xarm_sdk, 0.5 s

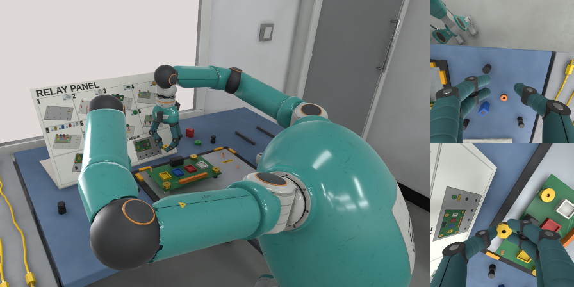R 512 -68 81, 0 0 -100, -100 -7 0, 13, tips 0 -15 144, 12 15 146, -12 14 146. L 420 309 116, 1 0 -100, 50 87 0, 37, tips 0 27 145, 12 -26 147, -12 -26 147. Base. Camera -17 804 623, 33 -82 -46, -91 -41 8
right.set_servo_cartesian([512.5, -67.8, 81.0, 179.9, 0.0, -86.2])
right.set_gripper_position(85)
right.move_thumb(0.0, -15.0, 144.0)
right.move_index(11.5, 15.5, 145.7)
right.move_middle(-11.5, 13.8, 145.6)
left.set_servo_cartesian([419.6, 309.4, 116.2, -180.0, 0.5, 149.9])
left.set_gripper_position(247)
left.move_thumb(0.0, 27.4, 145.4)
left.move_index(11.5, -26.2, 146.6)
left.move_middle(-11.5, -26.2, 146.7)
base.move(0.0, 0.0, 0.0)

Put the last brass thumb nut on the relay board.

right.set_servo_cartesian([506.3, 21.7, 72.1, 180.3, 0.0, -41.4])
right.set_gripper_position(0)
right.move_thumb(0.0, 4.9, 134.8)
right.move_index(11.5, -2.0, 138.7)
right.move_middle(-11.5, -1.8, 139.1)
left.set_servo_cartesian([419.5, 309.5, 115.9, -179.9, 0.5, 149.9])
left.set_gripper_position(248)
left.move_thumb(0.0, 27.6, 145.4)
left.move_index(11.5, -27.1, 146.5)
left.move_middle(-11.5, -26.0, 146.6)
base.move(-0.1, 0.1, 0.0)
